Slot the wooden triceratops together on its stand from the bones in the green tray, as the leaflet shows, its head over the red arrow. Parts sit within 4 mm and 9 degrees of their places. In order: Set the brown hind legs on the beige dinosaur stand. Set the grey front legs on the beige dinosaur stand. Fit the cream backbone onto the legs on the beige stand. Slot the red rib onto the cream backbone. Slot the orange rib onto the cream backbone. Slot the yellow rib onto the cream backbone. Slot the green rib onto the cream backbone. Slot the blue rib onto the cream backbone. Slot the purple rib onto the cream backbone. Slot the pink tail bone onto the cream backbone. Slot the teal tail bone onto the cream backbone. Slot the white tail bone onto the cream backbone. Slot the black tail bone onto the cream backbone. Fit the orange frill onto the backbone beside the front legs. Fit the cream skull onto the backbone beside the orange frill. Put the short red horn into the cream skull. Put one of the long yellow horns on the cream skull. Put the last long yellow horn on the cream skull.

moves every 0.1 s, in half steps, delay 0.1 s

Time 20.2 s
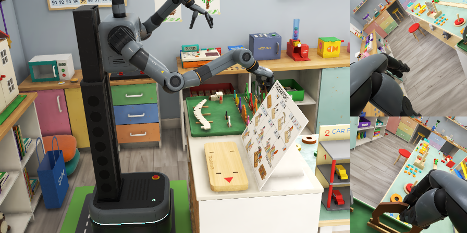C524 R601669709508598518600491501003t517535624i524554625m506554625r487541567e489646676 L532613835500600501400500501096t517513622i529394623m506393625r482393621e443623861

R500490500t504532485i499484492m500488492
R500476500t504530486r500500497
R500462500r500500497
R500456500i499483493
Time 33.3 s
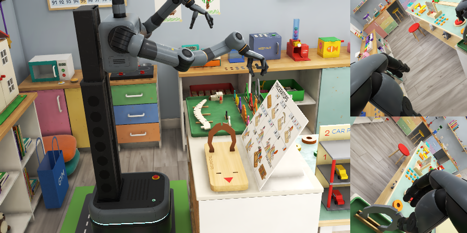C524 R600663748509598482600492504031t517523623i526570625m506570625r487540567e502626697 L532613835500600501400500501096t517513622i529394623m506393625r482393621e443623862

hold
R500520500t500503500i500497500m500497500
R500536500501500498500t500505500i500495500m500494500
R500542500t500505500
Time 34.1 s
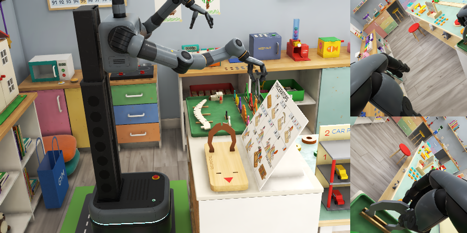C524 R600672748510598483599491504016t517530624i525563625m506561625r487540567e500629698 L532613835500600501400500501096t517513622i529394623m506393625r482393621e443623862

R498506499t500504500i500495500m500494500
Rt500504500i500495500m500494500
Rt500504500i499495500m500494500
Rt500504500i499494500
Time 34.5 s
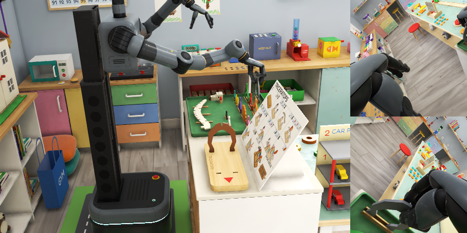C524 R600673748510598483599491504006t517534624i524558625m506555625r487540567e500629698 L532613835500600501400500501096t517513622i529394623m506393625r482393621e443623862

Rt500505499i500498499m500497498
Rt502516494i499493497m500492495r500500498
R501500498t503526489i499489494m500487492r500500497
R500488500t504528487i499487494m500485491
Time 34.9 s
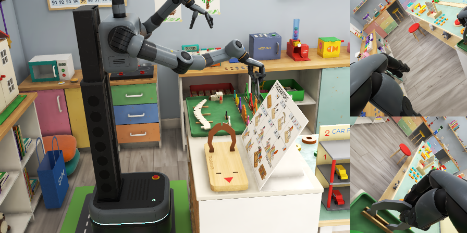C524 R600673748510598483599491504001t517536623i524554624m506553625r487540566e500629698 L532613835500600501400500501096t517513622i529394623m506393625r482393621e443623862

R500474500t504528487i499486494m500484491r500500497
R500464500r500500497
R500456500t504527488
R500458500r500500497
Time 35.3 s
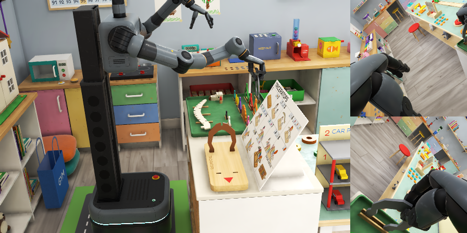C524 R600667748510598483599491504000t517537623i524554624m506553625r487540562e501627697 L532613835500600501400500501096t517513622i529394623m506393625r482393621e443623862

R500464500
R500480500
Rm500485492r500501497
hold
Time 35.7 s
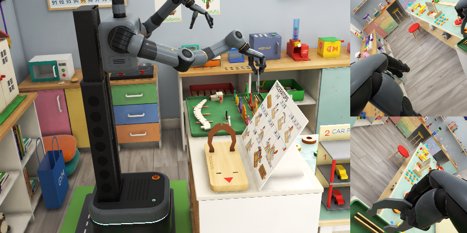C524 R600661748510598483599491504000t517537623i524554624m506553625r487540560e502626697 L532613835500600501400500501096t517513622i529394623m506393625r482393621e443623862

hold
R498476499
R497448492500502500500r500502499
R488430468498508499500
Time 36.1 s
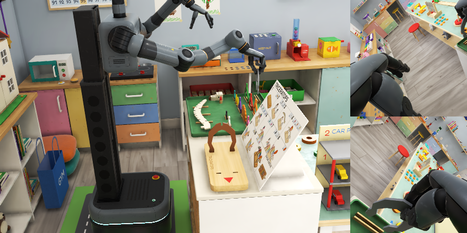C524 R600659748510598483599491504000t517537623i524554624m506553625r487541557e502625696 L532614835500600501400500501096t517513622i529394623m506393625r482393621e443623862

R479432442498514499500e509494447
R471452417497520497500e504502427
R465476402497524497500
R462492397496526499500
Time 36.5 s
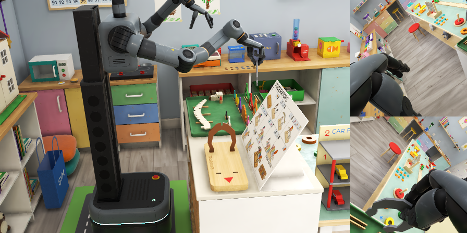C524 R595644734510598481599488493000t517537623i524554624m506553625r486543556e503627682 L532613835500600501400500501096t517513622i529394623m506393625r482393621e443623861

R462496397494526498500
R462494397494524498500
R461494395494526498500
R461496395494526498500e475514439
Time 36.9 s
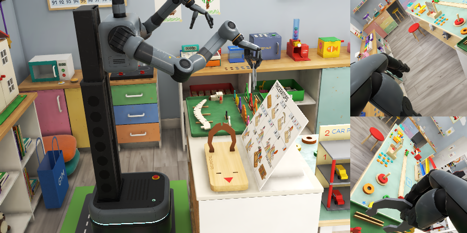C524 R587642712509597477596485475000t517537623i524554624m506553625r486543556e498633668 L532614835500600501400500501096t517513622i529394623m506393625r482393621e443623861

R461496395496526499500e474510438
R462494397497526497500
R462494397494526498500
R462494397494526498500
